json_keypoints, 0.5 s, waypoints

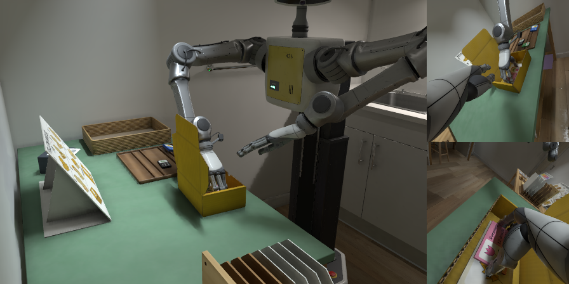R 520 146 824, 0 0 -100, 7 100 0, 101, tips 9 -6 134, 25 111 135, 7 111 135, -12 110 131. L 422 346 977, 8 -6 -99, -70 70 -10, 40, tips 30 -104 101, 29 -155 105, 5 -166 110, -19 -156 105. Base. Camera 1070 1127 1396, -46 -83 -33, -88 48 0
{"right": {"points": [519.9, 146.0, 943.6, 515.9, 85.9, 823.5, 524.0, 206.3, 823.6], "thumb": [9.3, -6.1, 133.6], "index": [25.2, 111.1, 135.3], "middle": [7.1, 110.6, 135.2], "ring": [-11.6, 109.7, 130.9]}, "left": {"points": [411.7, 353.0, 1096.8, 400.7, 367.0, 974.4, 442.9, 324.7, 980.5], "thumb": [30.4, -104.2, 100.7], "index": [28.8, -155.3, 104.5], "middle": [4.7, -165.7, 110.0], "ring": [-19.2, -156.5, 105.2]}, "base": [0.0, 0.0, 0.000]}

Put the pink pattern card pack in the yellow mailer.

{"right": {"points": [520.0, 146.0, 942.7, 515.9, 85.5, 822.7, 524.1, 206.7, 822.8], "thumb": [9.3, -7.2, 133.6], "index": [25.1, 112.1, 135.3], "middle": [7.1, 111.5, 135.2], "ring": [-11.6, 110.7, 130.9]}, "left": {"points": [412.1, 353.0, 1096.8, 401.3, 366.9, 974.4, 443.2, 324.8, 980.5], "thumb": [30.3, -104.2, 100.7], "index": [28.6, -155.1, 104.9], "middle": [4.8, -165.6, 110.6]}, "base": [0.0, -0.1, 0.000]}
